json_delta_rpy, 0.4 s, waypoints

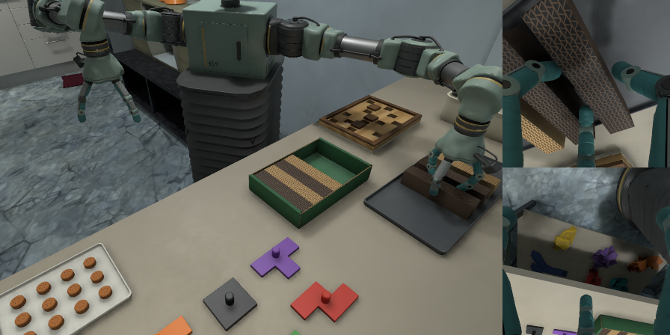R 459 -187 972, 0 0 -100, -71 71 0, 142, tips 0 -82 146, 71 41 146, -71 41 147. L 410 660 867, 0 0 -100, 81 -59 0, 60, tips 0 38 147, 33 -19 147, -33 -19 146. Base. Camera 1089 376 1364, -76 -22 -61, -27 96 -1

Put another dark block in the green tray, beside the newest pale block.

{"right": {"position": {"x": -0.3, "y": 0.1, "z": 0.2}, "thumb": {"thumb_x": 0.0, "thumb_y": -0.3, "thumb_z": 0.2}, "index": {"index_x": -0.1, "index_y": 0.0, "index_z": 0.1}, "middle": {"middle_x": 0.3, "middle_y": 0.2, "middle_z": 0.1}}, "left": {"position": {"x": 0.9, "y": -0.5, "z": -1.0}, "grip": 0.33, "thumb": {"thumb_x": 0.0, "thumb_y": -8.3, "thumb_z": 0.0}, "index": {"index_x": -5.4, "index_y": 3.8, "index_z": 0.0}, "middle": {"middle_x": 6.0, "middle_y": 3.5, "middle_z": 0.0}}, "base": {"forward": 0.0, "left": 0.1, "turn_left": 0.0}}
